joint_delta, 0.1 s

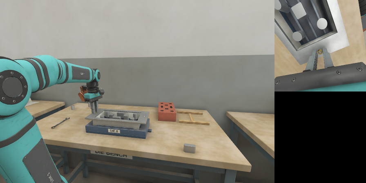R joints -13 -20 118 0 82 -69, 440 86 108, 0 0 -100, -99 15 0, 18. Camera -264 -402 408, 94 27 -21, 28 -96 -1

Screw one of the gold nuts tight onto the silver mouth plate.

R501500500500501564482
